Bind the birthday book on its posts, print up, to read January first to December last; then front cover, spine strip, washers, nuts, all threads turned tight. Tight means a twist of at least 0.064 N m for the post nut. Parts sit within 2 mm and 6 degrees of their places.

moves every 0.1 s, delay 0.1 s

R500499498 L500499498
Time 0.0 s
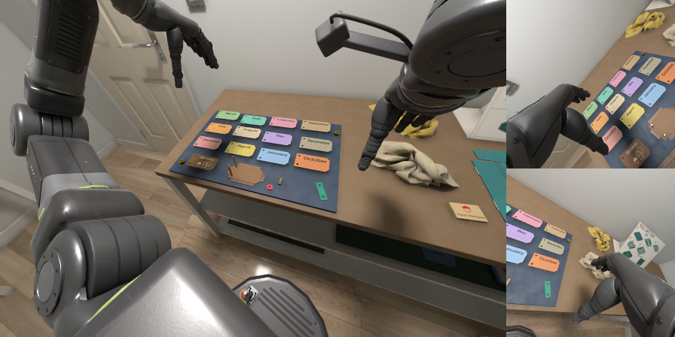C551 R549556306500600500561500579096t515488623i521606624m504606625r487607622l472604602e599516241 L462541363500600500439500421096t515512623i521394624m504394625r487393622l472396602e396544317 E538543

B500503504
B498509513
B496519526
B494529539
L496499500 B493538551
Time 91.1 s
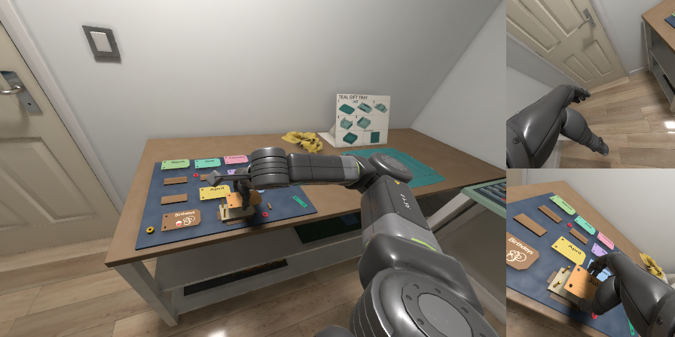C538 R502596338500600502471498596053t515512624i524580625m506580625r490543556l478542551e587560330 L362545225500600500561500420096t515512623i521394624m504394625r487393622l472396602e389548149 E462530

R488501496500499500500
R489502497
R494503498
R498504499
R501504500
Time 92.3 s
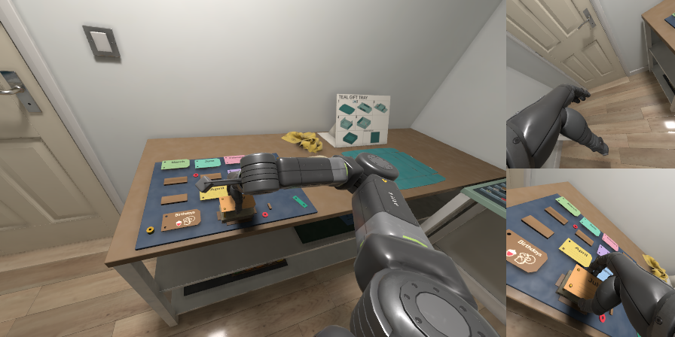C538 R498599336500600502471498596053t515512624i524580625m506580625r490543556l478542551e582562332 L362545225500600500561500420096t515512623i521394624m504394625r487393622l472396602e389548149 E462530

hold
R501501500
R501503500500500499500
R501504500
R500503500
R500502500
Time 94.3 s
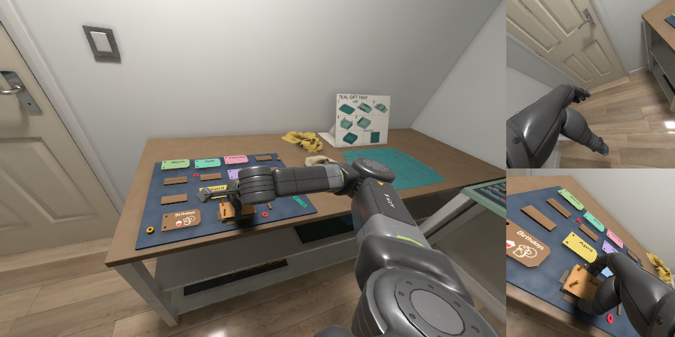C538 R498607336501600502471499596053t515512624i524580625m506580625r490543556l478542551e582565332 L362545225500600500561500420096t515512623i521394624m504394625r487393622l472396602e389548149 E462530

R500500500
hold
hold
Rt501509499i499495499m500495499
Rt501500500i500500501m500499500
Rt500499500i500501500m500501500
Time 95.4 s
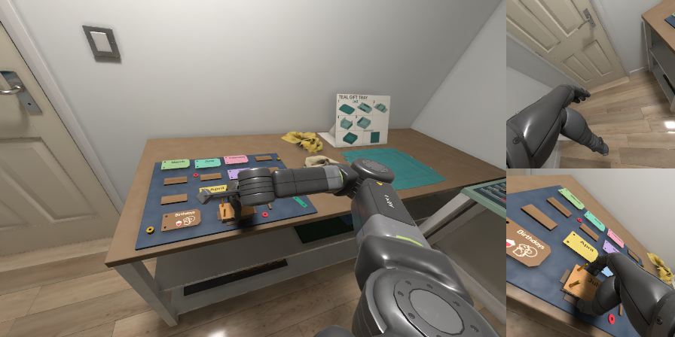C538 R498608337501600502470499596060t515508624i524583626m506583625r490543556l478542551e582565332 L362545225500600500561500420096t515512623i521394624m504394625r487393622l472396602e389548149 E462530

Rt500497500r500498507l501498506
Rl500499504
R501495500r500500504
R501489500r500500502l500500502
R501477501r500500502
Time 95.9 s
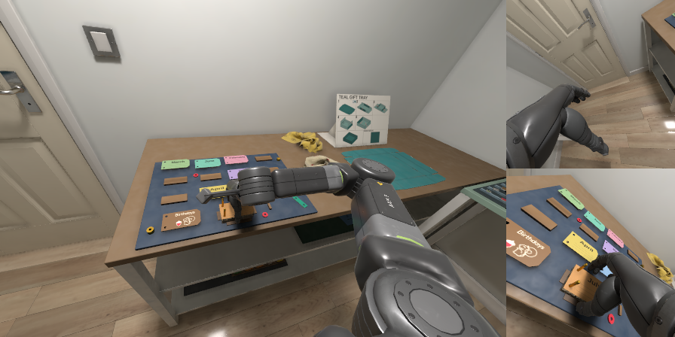C538 R498606337501600502470499596069t515504624i524589625m506589625r490541564l478540557e582565332 L362545225500600500561500420096t515512623i521394624m504394625r487393622l472396602e389548149 E462530

R500465502
R493464513r500500502l500500501e491485505
R482475530r500499501e485490507
R474490544e480497508
R471498550l501500501e477502508
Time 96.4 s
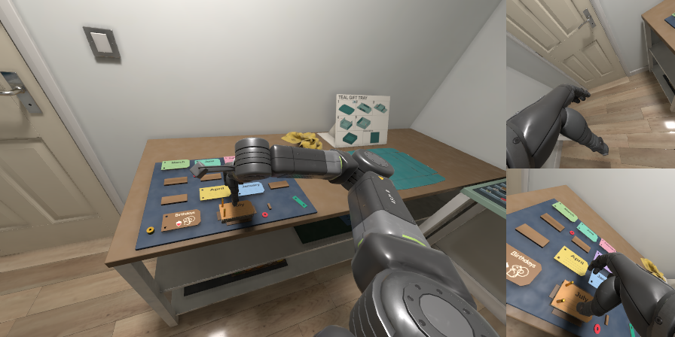C538 R493595344501600502470499596069t515504624i524589625m506589625r490540566l478540559e578561334 L362545225500600500561500420096t515512623i521394624m504394625r487393622l472396602e389548149 E462530

R471502551e475503508
R471504551l501499501e473503507
R471507551e471504507
R471508551e469504506
R471510551501500501500e467504505
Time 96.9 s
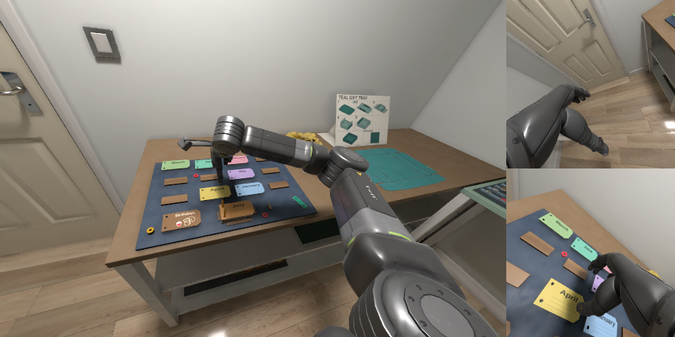C538 R478597371501600501470500596069t515504624i524589625m506589625r490540566l479539560e563562338 L362545225500600500561500420096t515512623i521394624m504394625r487393622l472396602e389548148 E462530

R471510551e464503504
R472510549501501501500
R473509546
R478507539
R485505528501500501500
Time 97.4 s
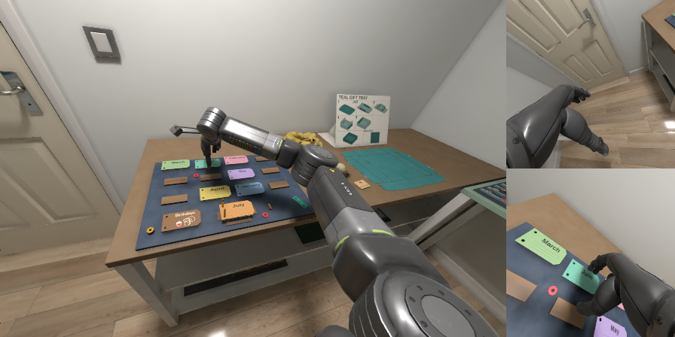C538 R465601391500600501471500596069t515504624i524589625m506589625r490540566l479539560e548563339 L362545225500600500561500420096t515512623i521394624m504394625r487393622l472396602e390548148 E462530

R492503516
R497501507
hold
hold
hold
hold
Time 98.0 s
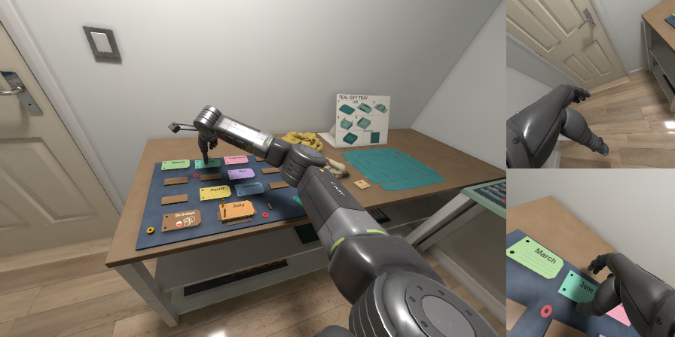C538 R462602397500600501471499596069t515504624i524589625m506589625r490540566l479539560e541563339 L362545225500600500561500420096t515512623i521394624m504394625r487393622l472396602e390548148 E462530

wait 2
R502505500
R502510500
R502516500
R501517500
R501516500
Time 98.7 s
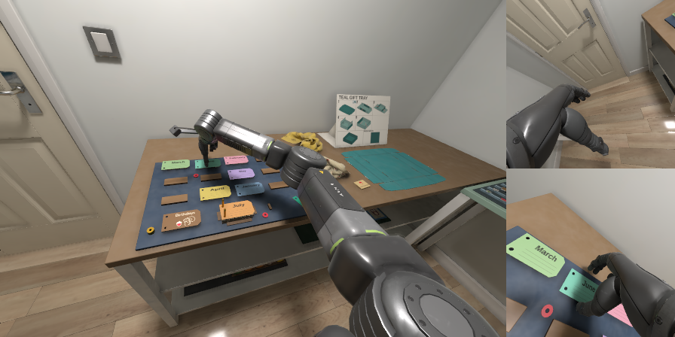C538 R462605397500600501471499596069t515504624i524589625m506589625r490540566l479539560e541565339 L362545225500600500561500420096t515512623i521394624m504394625r487393622l472396602e390548148 E462530

R501513499
R501507499
hold
hold
Rt500503500i500498500m500497500
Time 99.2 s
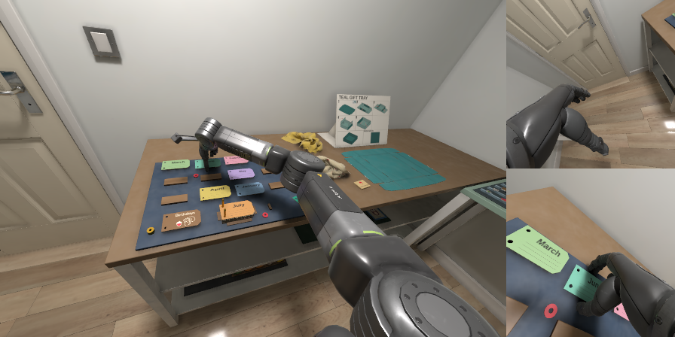C538 R462611397500600501471499596069t515504624i524589625m506589625r490540566l479539560e541568338 L362545225500600500560500420096t515512623i521394624m504394625r487393622l472396602e390548148 E462530

Rt500509500i500492500m500492500
Rt500512500i500488500m500488500
Rt500512500i500488500m500489500
Rt500503500i499500500m500499500
Rt501510499i499499500m500498499r500501498l500500498
Rt501518498i499496499m500495498r500500497
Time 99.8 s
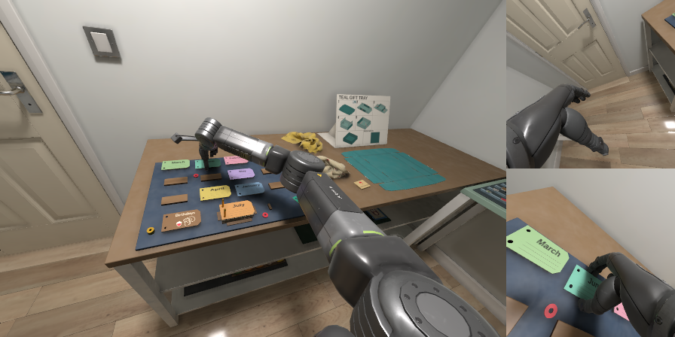C538 R462611397500600501471499596054t515511625i524580626m507580626r490540566l479539560e541568338 L362545225500600500561500420096t515512623i521394624m504394625r487393622l472396602e390548148 E462530

Ri500493499m500493498r500500497l501500497
Rt501518498i500490499m499489498r500500497
R501493500r500500497l501501497
R502485499r500500497e501490501
R505475494r500500497l500500498
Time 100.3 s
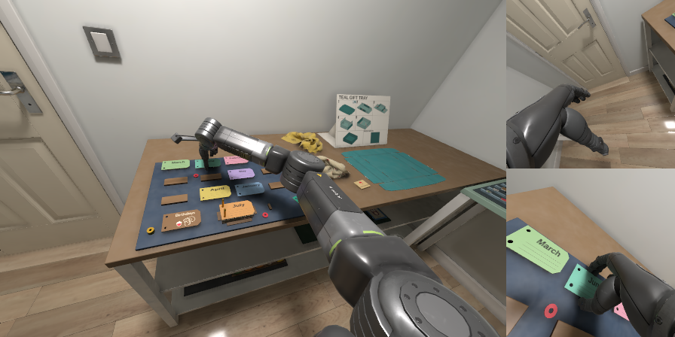C538 R462611397500600501471499596053t515513624i524581625m506581625r490540562l480539556e541568338 L362545225500600500561500420096t515512623i521394624m504394625r487393622l472396602e390548148 E462530

R511470487m500491498r500500497l500500498
R519474473
R527480462
R532487454t500518497r499501498l500501498
R534489453e542496497
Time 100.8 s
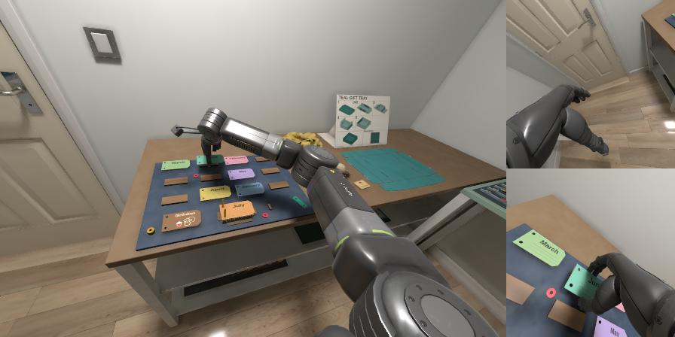C538 R468600388499600502471498596053t515513625i524581625m506581625r491540558l479540553e551563339 L362545225500600500560500420096t515512623i521394624m504394625r487393622l472396602e390548148 E462530

R534491452
R535492451r500502499l500501499
R534494451
R534495451
R534498450e532495490
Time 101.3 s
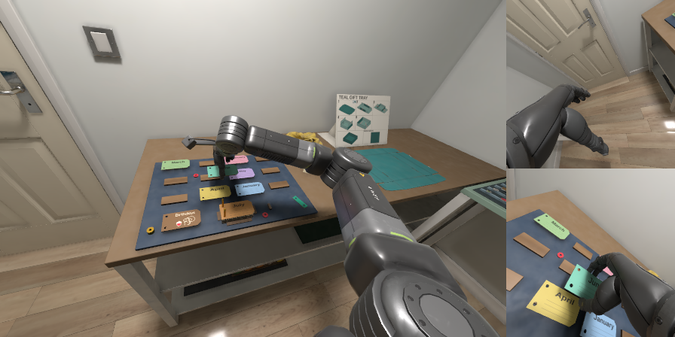C538 R484595366499600502471498596053t515513624i524581625m506581625r490542556l478541551e570562337 L362545225500600500561500420096t515512623i521394624m504394625r487393622l472396602e389548148 E462530

R534499451
R532501453
R529502458
R522504469
R515505480
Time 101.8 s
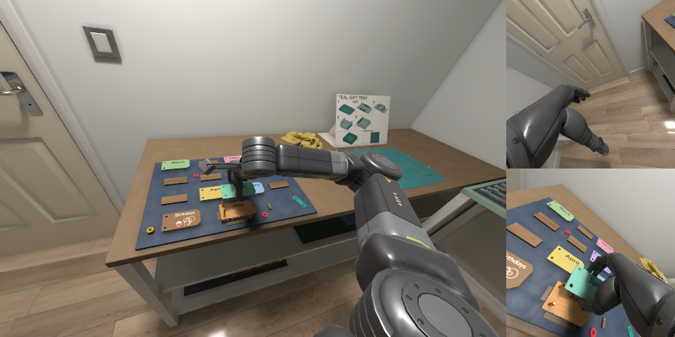C538 R498595343499600502471498596053t515513624i524581625m506581625r490542556l478541551e584561332 L362545225500600500561500420096t515512623i521394624m504394625r487393622l472396602e389548149 E462530

R508504490
R503502496
hold
hold
hold
hold
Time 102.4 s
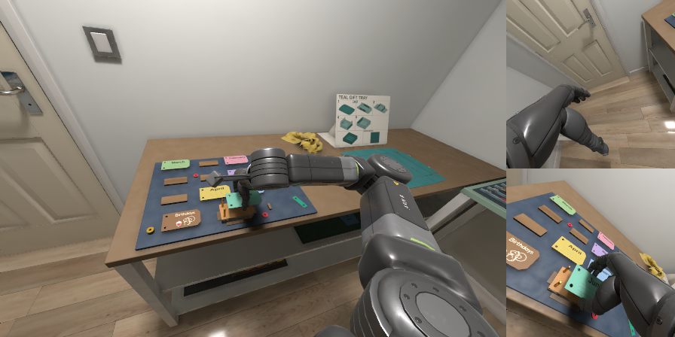C538 R502597338500600501471499596053t515513624i524581625m506581625r490542556l478541551e587561330 L362545225500600500561500420096t515512623i521394624m504394625r487393622l472396602e389548149 E462530

hold
Rt502518498r500501500
hold
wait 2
R496499498
R491499496
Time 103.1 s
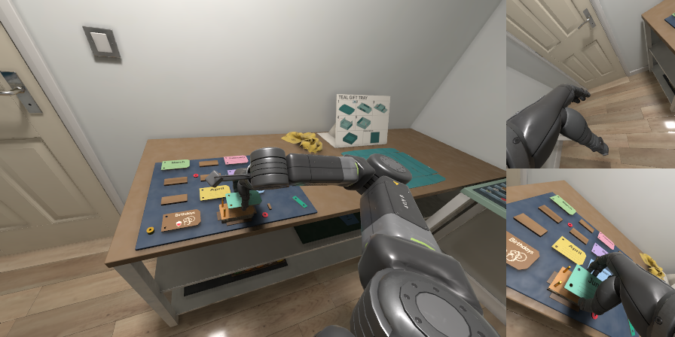C538 R502597338500600501471499596053t515513624i524581625m506580625r490543556l478541551e587561330 L362545225500600500561500420096t515512623i521394624m504394625r487393622l472396602e389548149 E462530

R488501496
R489502497
R494504498500499500500
R498504498
R501504499
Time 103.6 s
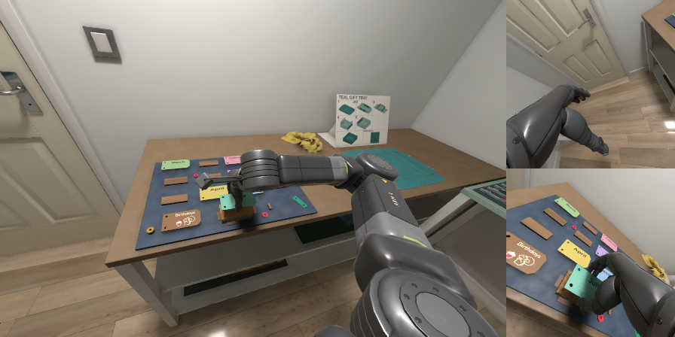C538 R498598337500600501471499596053t515513624i524581625m506580625r490543556l478541551e581562333 L362545225500600500561500420096t515512623i521394624m504394625r487393622l472396602e389548148 E462530

R501503500
hold
hold
R501500500
hold
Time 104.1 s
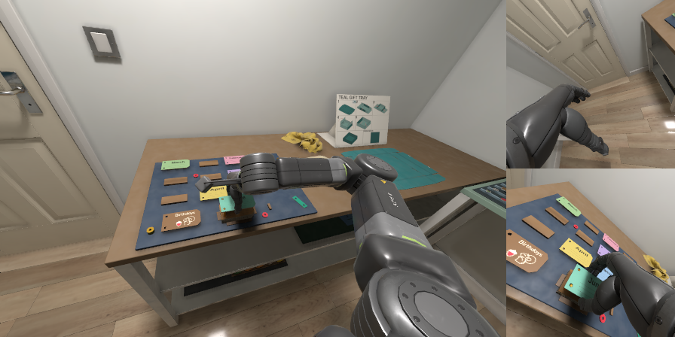C538 R498599337500600501470499595053t515513624i524581625m506580625r490543556l478541551e581563333 L362545225500600500561500420096t515512623i521394624m504394625r487393622l472396602e389548149 E462530

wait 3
R501501500
R501503500t500519497i499491499m500491498
R501504500
R501503500
R501502499
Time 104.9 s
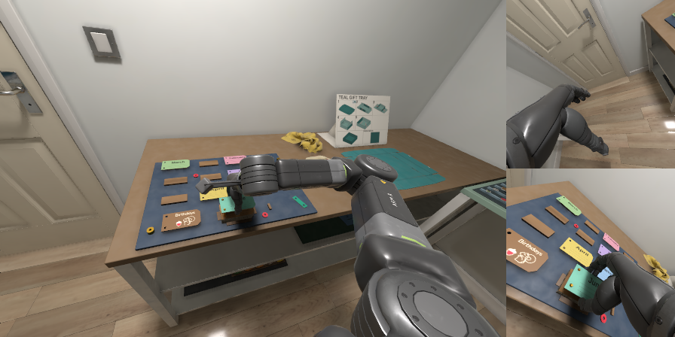C538 R498601337500600501470499595053t515513624i523581625m506581625r490543556l478541551e582563332 L362545225500600500561500420096t515512623i521394624m504394625r487393622l472396602e389548149 E462530

hold
hold
R500500500
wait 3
R501502500
R501505500
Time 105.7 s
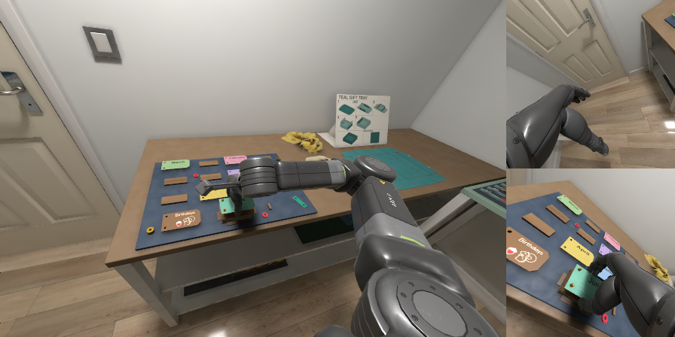C538 R497602336500600501470499595053t515513624i523581625m506581625r490543556l478541551e581564332 L362545225500600500561500420096t515512623i521394624m504394625r487393622l472396602e389548149 E462530

R501510500500500499500
R501511500
R501511500
R501508500501501500500
R501504500
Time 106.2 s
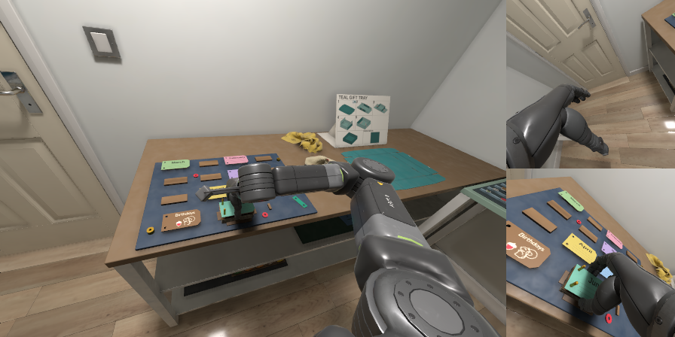C538 R498606336501600501470499595053t515513624i523581625m506581625r490543556l478541551e581565332 L362545225500600500561500420096t515512623i521394624m504394625r487393622l472396602e389548148 E462530

Re499497501
hold
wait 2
R501500500t501511499i500495500m500494499
Rt500502500i500499500m500499500
Rt500499500i500501500m500501500
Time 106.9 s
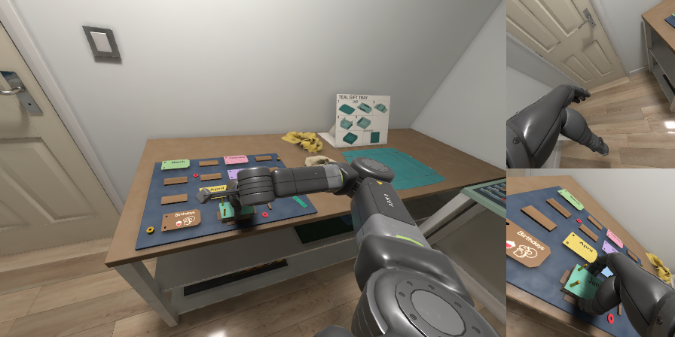C538 R498607336501600502471498596053t515513624i523581625m506581625r490543556l478541551e581565332 L362545225500600500561500420096t515512623i521394624m504394625r487393622l472396602e389548149 E462530

Rt500499500i500501500m500502500
Rt500498500i500502500m500502500
Rt500498500i500503500m500502500
Rt500493500i500507500m500506500r500499502l500499501
Rt500495500i500505500r500497504l500499503
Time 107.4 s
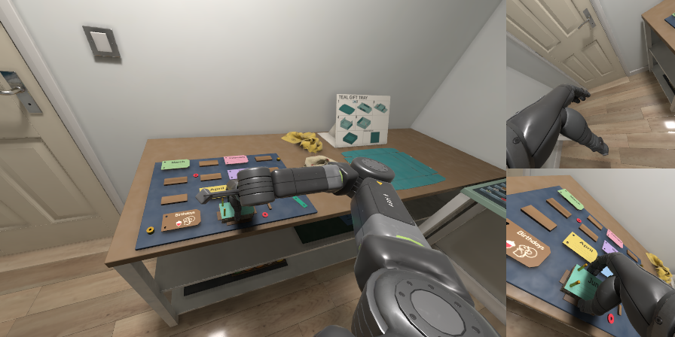C538 R498607336501600502471498596058t515510624i524583625m507583625r490543556l478541551e581565332 L362545225500600500561500420096t515512623i521394624m504394625r487393622l472396602e389548149 E462530

Rr500498506l501497504
Ri500501500r500499503l501499506
R501497500r500500502l500500504
R501490500r500500502l500500502
R501480501l500500502
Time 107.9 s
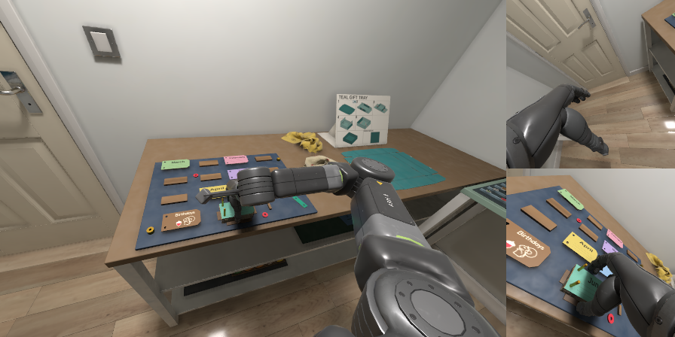C538 R498607336501600502471498596069t514505624i524589625m507589625r490541562l479539557e581565332 L362545225500600500561500420096t515512623i521394624m504394625r487393622l472396602e389548149 E462530

R500468504r500500502
R500465514r500500502
R501474533r500500502l500500501
R502488550499500500500r500500502
R503498559
